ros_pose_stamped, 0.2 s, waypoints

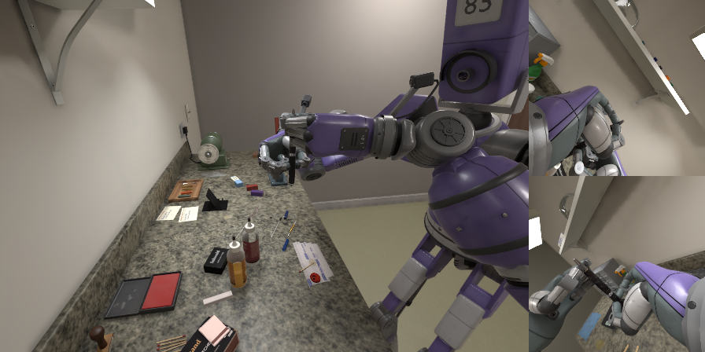R 553 -3 331, 1 97 -25, 100 0 3, 2, tips 18 34 106, 19 56 108, 7 46 62, -10 44 56. L 552 -25 421, 29 -96 2, -96 -29 -4, 0, tips 18 -37 105, 19 -54 108, 7 -43 65, -10 -42 57. Camera 746 355 503, -32 -85 -41, -93 37 -4
right_pose: {position: {x: 0.5531, y: -0.0033, z: 0.3311}, orientation: {x: -0.553, y: -0.567, z: -0.440, w: 0.423}}
right_gripper: {position: 0.0018}
right_thumb: {thumb_x: 0.0177, thumb_y: 0.0341, thumb_z: 0.1062}
right_index: {index_x: 0.0190, index_y: 0.0563, index_z: 0.1076}
right_middle: {middle_x: 0.0066, middle_y: 0.0456, middle_z: 0.0624}
right_ring: {ring_x: -0.0100, ring_y: 0.0436, ring_z: 0.0557}
left_pose: {position: {x: 0.5516, y: -0.0249, z: 0.4206}, orientation: {x: 0.554, y: -0.429, z: 0.581, w: 0.415}}
left_gripper: {position: 0.0000}
left_thumb: {thumb_x: 0.0182, thumb_y: -0.0367, thumb_z: 0.1054}
left_index: {index_x: 0.0188, index_y: -0.0542, index_z: 0.1081}
left_middle: {middle_x: 0.0067, middle_y: -0.0433, middle_z: 0.0652}
left_ring: {ring_x: -0.0098, ring_y: -0.0416, ring_z: 0.0573}

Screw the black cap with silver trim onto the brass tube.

right_pose: {position: {x: 0.5531, y: -0.0033, z: 0.3312}, orientation: {x: -0.556, y: -0.567, z: -0.435, w: 0.423}}
right_gripper: {position: 0.0000}
right_thumb: {thumb_x: 0.0192, thumb_y: 0.0461, thumb_z: 0.0997}
right_index: {index_x: 0.0210, index_y: 0.0448, index_z: 0.1001}
right_middle: {middle_x: 0.0066, middle_y: 0.0456, middle_z: 0.0630}
right_ring: {ring_x: -0.0100, ring_y: 0.0436, ring_z: 0.0558}
left_pose: {position: {x: 0.5493, y: -0.0229, z: 0.4216}, orientation: {x: 0.505, y: -0.487, z: 0.534, w: 0.472}}
left_thumb: {thumb_x: 0.0188, thumb_y: -0.0451, thumb_z: 0.1008}
left_index: {index_x: 0.0207, index_y: -0.0451, index_z: 0.1019}
left_middle: {middle_x: 0.0067, middle_y: -0.0443, middle_z: 0.0631}
left_ring: {ring_x: -0.0097, ring_y: -0.0418, ring_z: 0.0568}
